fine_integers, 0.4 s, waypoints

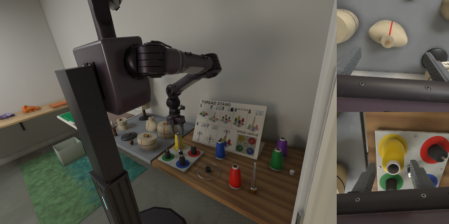R 366 -7 125, 0 0 -100, 15 -99 0, 60. L 446 423 292, 0 0 -100, 0 100 0, 110. Base. Camera -304 -656 645, 64 67 -37, 68 -72 -14
36650,-678,12486,31329,2317,48,5978,44622,42267,29168,1,-31396,4,11000,0,0,0

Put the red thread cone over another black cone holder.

38031,-6683,16006,31214,3415,46,6578,44618,42294,29166,3,-31398,-14,11000,15,13,3
